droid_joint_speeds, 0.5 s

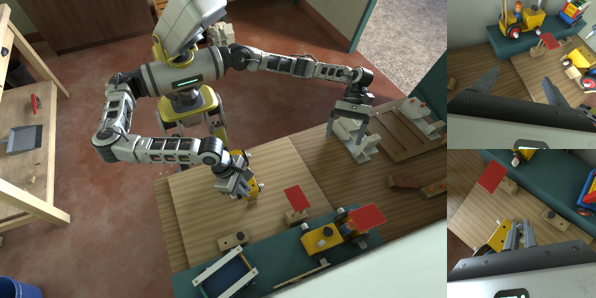R joints 101 14 -91 79 -88 66 18, 546 51 205, 33 36 -87, 75 -67 0, 11. L joints 23 67 8 89 -82 79 -37, 493 436 218, 62 -48 -62, -61 -79 0, 90. Torso joints 374. Base. Camera 809 -86 918, -52 15 -84, 34 94 -5

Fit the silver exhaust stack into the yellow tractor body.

[-0.09, -0.10, 0.04, 0.09, 0.01, -0.09, -0.22, 1.00, 0.00, 0.00, 0.00, 0.00, 0.00, 0.00, 0.00, 0.18, 0.000, 0.000, 0.000, 0.000]
